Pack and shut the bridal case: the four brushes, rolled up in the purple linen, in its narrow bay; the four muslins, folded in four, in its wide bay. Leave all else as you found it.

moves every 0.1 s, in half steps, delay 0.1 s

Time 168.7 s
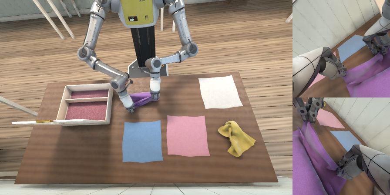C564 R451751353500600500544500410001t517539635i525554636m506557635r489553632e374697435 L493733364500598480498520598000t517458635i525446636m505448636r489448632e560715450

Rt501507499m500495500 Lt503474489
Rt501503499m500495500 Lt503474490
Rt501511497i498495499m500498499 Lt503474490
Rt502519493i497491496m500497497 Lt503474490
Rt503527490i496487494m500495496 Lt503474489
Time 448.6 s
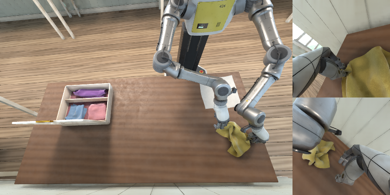C564 R588725318500600500516500401038t514524634i525578635m507578635r489579632e507668388 L643751294499600500426499567000t517459636i525446636m507447636r489448632e661672389

Lt503473489
Lt503474490
Lt503474490
L500500502t503474490
Lt503474490
L501498504t503474490
L503490506t503474490
L503484506500502500500t503474490
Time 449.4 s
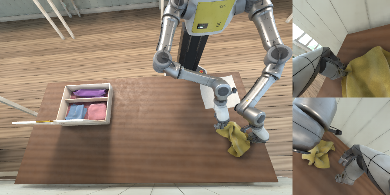C564 R588725318500600500516500401038t514524634i525578635m507578635r489579632e507668388 L643750294500600500426500567000t517458636i525445636m505448636r489448632e662671389

L503482508t503474490
L503480508t503474490
L503478508t503474490
L503480508t503474490
L503482508t503474490
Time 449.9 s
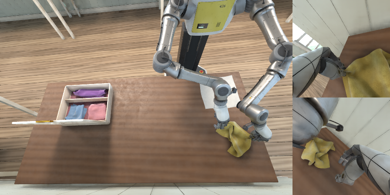C564 R588725318500600500516500401038t514524634i525578635m507578635r489579632e507668388 L644745296500600500427500568000t517458636i525445636m505448636r489448632e667667389

L503480508t503474490
L501480508t503474490
L503482506t503474490
L503488506t503474490
L499494504t503474490
